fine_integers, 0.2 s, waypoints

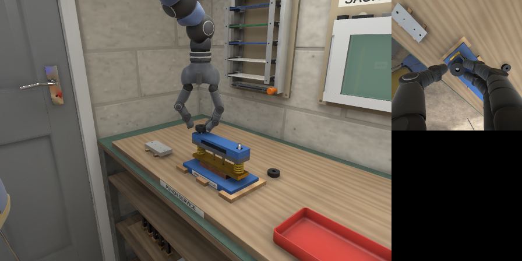R 695 149 930, -1 0 -100, 90 -43 -1, 34, tips 0 -32 176, 15 23 178, -15 27 179. Camera 450 -556 1170, 29 90 -34, 95 -32 -2
69531,14935,92988,-26512,-16691,72,3387,0,-3164,17589,1517,2260,17789,-1517,2687,17869

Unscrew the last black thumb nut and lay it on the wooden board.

69595,14775,92863,-29482,-10772,130,3284,0,-2920,17581,1517,2329,17785,-1517,2722,17877
